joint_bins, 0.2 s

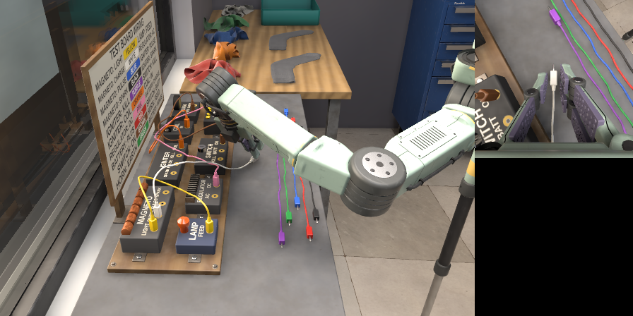R joints -46 83 76 90 64 96 72, 710 -90 48, -29 -47 -84, -86 51 1, 18. Torso joints 606. Base. Camera 697 854 594, 5 -85 -52, -100 -4 -2

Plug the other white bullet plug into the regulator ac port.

127 125 131 129 131 126 130 38 128 128 128 128
